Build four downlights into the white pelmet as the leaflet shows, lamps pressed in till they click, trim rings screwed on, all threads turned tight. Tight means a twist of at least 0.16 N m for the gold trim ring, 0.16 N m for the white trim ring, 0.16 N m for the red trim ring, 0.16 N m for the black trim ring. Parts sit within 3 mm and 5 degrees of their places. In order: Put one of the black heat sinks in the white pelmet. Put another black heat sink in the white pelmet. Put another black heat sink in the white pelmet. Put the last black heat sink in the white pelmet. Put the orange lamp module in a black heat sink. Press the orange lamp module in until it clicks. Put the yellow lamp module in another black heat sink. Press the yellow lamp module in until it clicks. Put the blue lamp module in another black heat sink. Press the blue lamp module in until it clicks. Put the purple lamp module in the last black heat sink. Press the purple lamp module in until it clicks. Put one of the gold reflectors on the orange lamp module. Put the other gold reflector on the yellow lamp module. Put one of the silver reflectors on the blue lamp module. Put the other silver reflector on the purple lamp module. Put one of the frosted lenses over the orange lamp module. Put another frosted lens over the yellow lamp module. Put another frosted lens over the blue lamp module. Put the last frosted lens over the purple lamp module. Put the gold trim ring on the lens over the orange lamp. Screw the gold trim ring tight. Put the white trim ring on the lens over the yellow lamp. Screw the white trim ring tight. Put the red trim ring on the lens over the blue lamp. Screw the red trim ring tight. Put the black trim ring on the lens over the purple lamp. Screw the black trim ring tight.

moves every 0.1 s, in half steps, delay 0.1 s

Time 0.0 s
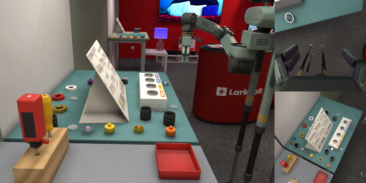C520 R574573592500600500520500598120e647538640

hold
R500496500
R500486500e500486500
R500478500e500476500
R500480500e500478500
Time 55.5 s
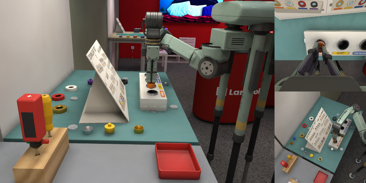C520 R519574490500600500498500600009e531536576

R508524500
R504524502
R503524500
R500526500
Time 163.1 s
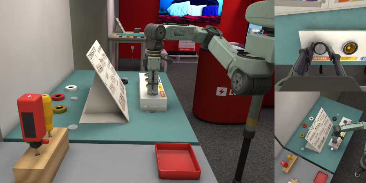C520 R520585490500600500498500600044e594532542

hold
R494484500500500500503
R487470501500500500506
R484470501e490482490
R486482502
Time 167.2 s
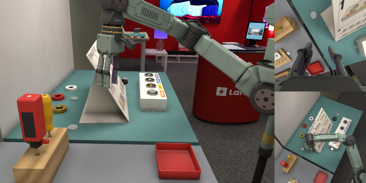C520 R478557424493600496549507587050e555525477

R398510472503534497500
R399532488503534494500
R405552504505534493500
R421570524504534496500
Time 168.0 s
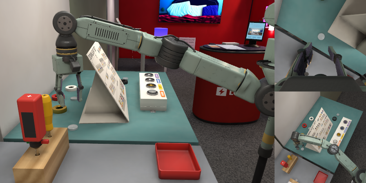C520 R447576426498600503584500555051e532536445

R509556524514518509500e516510553
R509534513508510506500
R505518509504504504500
R503508503501502501500
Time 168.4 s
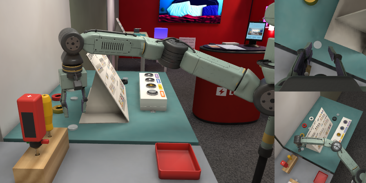C520 R448587431494599512589500545051e535539456

hold
hold
hold
hold
Re502490496
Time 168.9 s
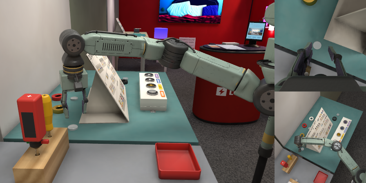C520 R448587431494599513590500544051e535539457

Re506472492
Re509460486
Re511456482
Re511458479
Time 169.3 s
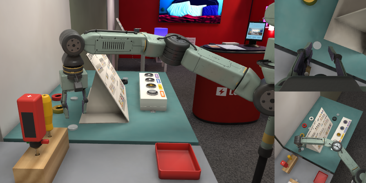C520 R448588431494599513590500544051e536534455

Re509460478
Re509462475
Re508464473
Re507468472
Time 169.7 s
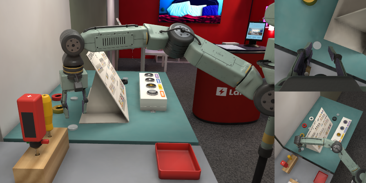C520 R448588431494599513590500544051e538526450

hold
hold
Re500496494
hold
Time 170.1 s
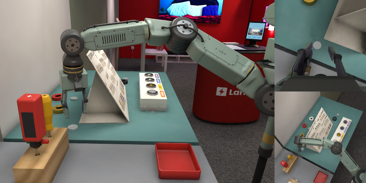C520 R448587431494599512590500544051e539522447

hold
R489536491e484530506
R481570485e471560513
R483572488e475560515
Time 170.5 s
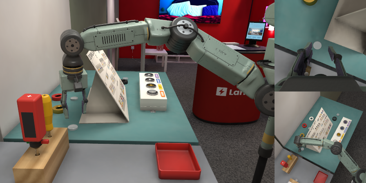C520 R448589430494599513590500544050e538523446

R493544495e488540517
R500516500
hold
hold
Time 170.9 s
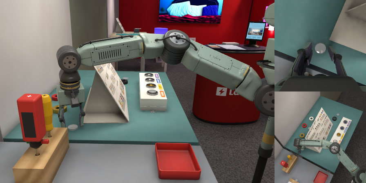C520 R446600429494599512590500544051e535533449

R500500500500500500479
hold
R500502500e497508506
hold
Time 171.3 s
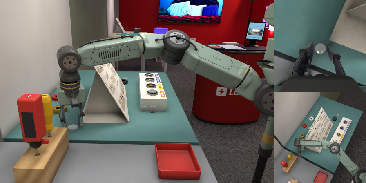C520 R446600429494599513590500544041e535532449

hold
hold
hold
R500504500500500500495
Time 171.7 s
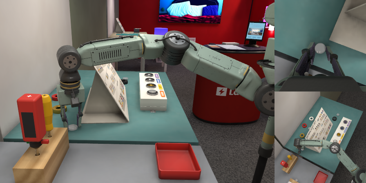C520 R446600429494599513590500544033e535533450

hold
hold
Re500508506
hold
hold
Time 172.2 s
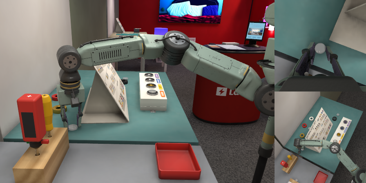C520 R446600429494599513590500544033e535534450

hold
R500486500e500504503
R499466499499496499500e500504503
R497444494497490500500
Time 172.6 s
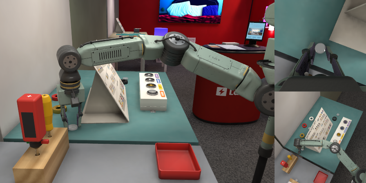C520 R446599429494599513590500544029e535534451

R497442491497486500500
R499464493497490500500
R500488497
hold
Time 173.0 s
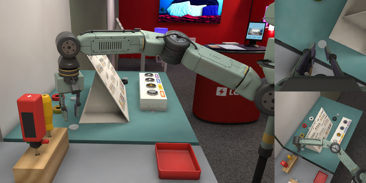C520 R445589427493599510586501551029e535533450

hold
R500500500500500500522
hold
hold
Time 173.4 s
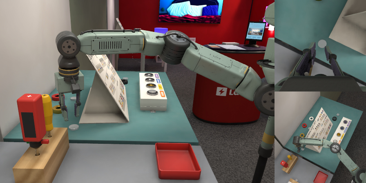C520 R445589427493599510586501551030e535533450

hold
hold
hold
hold
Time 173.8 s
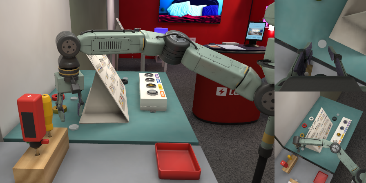C520 R445589427493599510586501551051e535533450

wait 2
Re503484492
Re506472483
Re508466476
Re508468476
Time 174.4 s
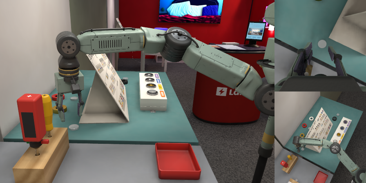C520 R445589427493599510586501551051e536530449

Re507470475
Re507472472
Re507474472
Re507478472
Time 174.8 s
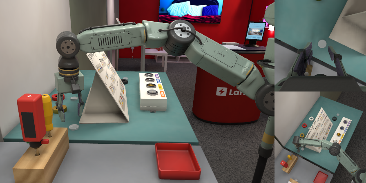C520 R445589427493599510586501551051e537524443

hold
hold
hold
R505532509
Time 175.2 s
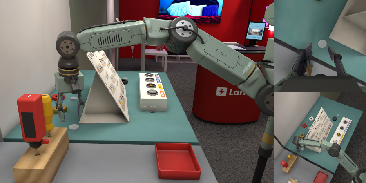C520 R445589427493599510586501551051e538521440

R509560513501502499500e496520531
R505564512e493528534
R501540504e493524525
R500520500e497514514
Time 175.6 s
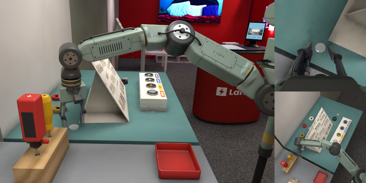C520 R446599429494599511587500550051e537524444

Re500506506
hold
hold
R500500500500500500479
hold
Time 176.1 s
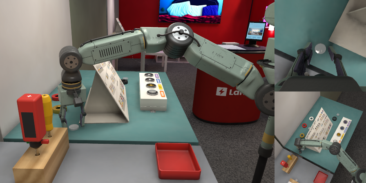C520 R446600429494599510587500550051e537526446

Re500506506
hold
hold
hold
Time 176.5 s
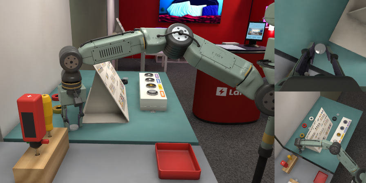C520 R446600429494599510587500550035e536527447

hold
R500500500500500500493
R500500500500500500504
hold
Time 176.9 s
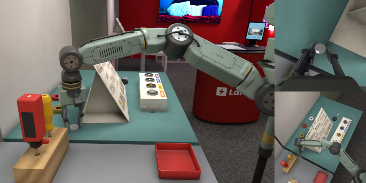C520 R446600429494599511587500550034e536527447

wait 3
R500482500e501500504
R500462500e501502507
R497440497497496497500e498508504
R493424493493494495500e490516495
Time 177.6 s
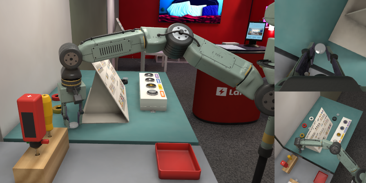C520 R446597429494599510587500550034e537527448

R488410484490488493500e481520471
R491404476486484491500e477518443
R508402462488480492500e491492449
R531408457492478497500e513464485
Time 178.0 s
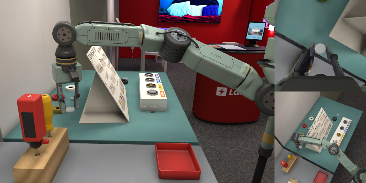C520 R444579426498600503582500557034e534530442

R561418465499476501500e538444544
R583434480498476504500e552450588
R598452497498478504500e561470613
R604466510497478503500e561494615
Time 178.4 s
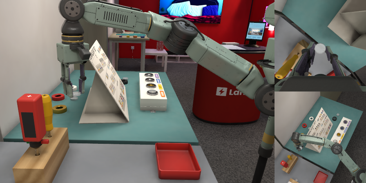C520 R455562420497600500572502569034e540521449

R604480527497478503500e557518614
R597490543497478503500e553538610
R590500564499478501500e558538601
R578510581500478500500e566528589
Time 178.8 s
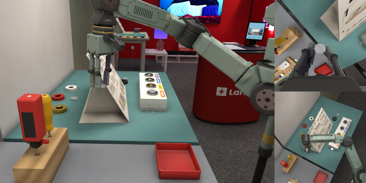C520 R476557424492600498560506580034e553523473

R562518590501478499500e567524575
R552524597503478500500e567528569
R543526599503478500500e566526559
R540528602503480500500e573518552
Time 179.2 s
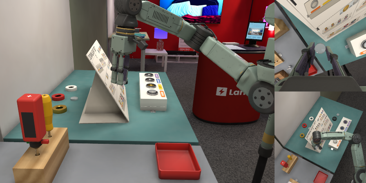C520 R490560442491600498546506588034e567528490

R540528602503480500500e570520546
R540528602503480500500e568526544
R539526601503480500500e564532539
R539526603504480502500e562534535
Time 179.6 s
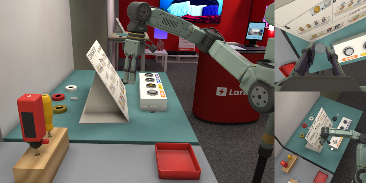C520 R498565463490600498533505594034e582533500

R539526603504480502500e564534531
R539526598503480500500e559530525
R539526598504482502500e563512518
R539526601504482502500e566500512
